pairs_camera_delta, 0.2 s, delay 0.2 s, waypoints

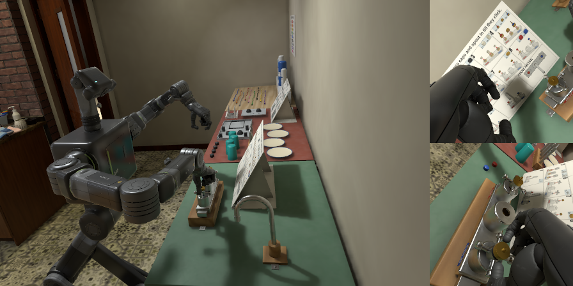R -49 194 1206, 11 93 36, 24 -37 89, 19, tips 17 23 107, 17 70 108, 6 43 74, -10 40 66, -22 39 59. L -61 -60 1421, 11 93 36, -87 -9 49, 19, tips 17 -23 107, 17 -71 108, 7 -43 74, -10 -40 66, -21 -39 60. Base. Camera 747, -11 -92 -36

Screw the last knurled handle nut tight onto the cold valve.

R: position x=+0 y=+0 z=+1 rotation rx=-4.6 ry=-39.9 rz=-15.5 grip=+1 thumb thumb_x=+0 thumb_y=+1 thumb_z=+0 index index_x=+0 index_y=+0 index_z=+0 middle middle_x=+0 middle_y=+0 middle_z=+0 ring ring_x=+0 ring_y=+0 ring_z=-1 little little_x=+0 little_y=+0 little_z=+0 | L: position x=+0 y=+0 z=-1 rotation rx=+0.0 ry=+0.1 rz=-0.2 grip=-1 thumb thumb_x=+0 thumb_y=+0 thumb_z=+0 index index_x=+0 index_y=+0 index_z=+0 middle middle_x=+0 middle_y=+0 middle_z=-1 ring ring_x=+0 ring_y=+0 ring_z=-1 little little_x=+0 little_y=+0 little_z=+0 | base forward=+0 left=+0 turn_left=+0.0
